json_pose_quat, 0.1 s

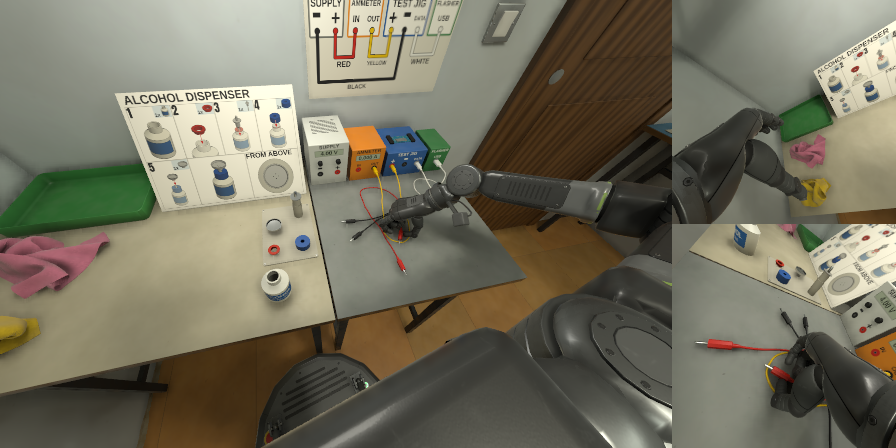R 361 -354 -5, -8 6 -99, 58 81 0, 14, tips 17 27 106, 17 68 107, 6 44 74, -10 40 66, -21 39 60. L 460 384 480, 0 0 -100, -100 0 0, 96, tips 15 12 123, 21 -106 124, 4 -106 125, -13 -107 122, -28 -104 102. Base. Head -24 48. Camera 101 -32 512, 55 -27 -79, -40 -92 3
{"right": {"position": [0.361, -0.354, -0.005], "rotation": [0.048, -0.306, -0.951, -0.016], "gripper": 0.014, "thumb": [0.017, 0.027, 0.106], "index": [0.017, 0.068, 0.107], "middle": [0.006, 0.044, 0.074], "ring": [-0.010, 0.040, 0.066], "little": [-0.021, 0.039, 0.060]}, "left": {"position": [0.460, 0.384, 0.480], "rotation": [0.001, 0.707, -0.707, 0.002], "gripper": 0.096, "thumb": [0.015, 0.012, 0.123], "index": [0.021, -0.106, 0.124], "middle": [0.004, -0.106, 0.125], "ring": [-0.013, -0.107, 0.122], "little": [-0.028, -0.104, 0.102]}, "base": [0.000, 0.000, 0.000], "head": [-0.414, 0.838]}

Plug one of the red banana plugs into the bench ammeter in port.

{"right": {"position": [0.360, -0.354, -0.006], "gripper": 0.007, "thumb": [0.017, 0.032, 0.106], "index": [0.017, 0.063, 0.107]}, "left": {"position": [0.460, 0.383, 0.480]}}
